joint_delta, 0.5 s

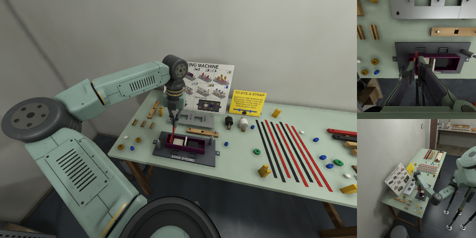R joints -51 107 79 112 68 96 -43, 644 -55 139, -5 3 -100, -36 -93 -1, 5. Torso joints 619. Base. Camera 237 -12 552, 71 -11 -70, -15 -99 0

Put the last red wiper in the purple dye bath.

R614542492556432466327495 B500500500
